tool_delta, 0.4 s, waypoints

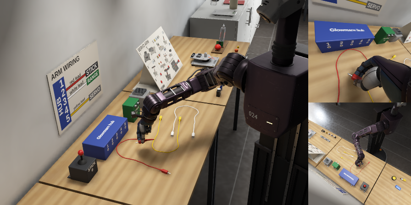R -88 921 1272, -9 92 -37, -29 33 90, 8, tips 12 30 104, 20 50 105, 6 51 105, -8 36 47, -18 35 43. Base. Camera 1003, -2 50 87, 100 4 0

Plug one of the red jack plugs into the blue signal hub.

R526525519506527566492t503514495i499493497m499493497r500499500l500500500 B500500500
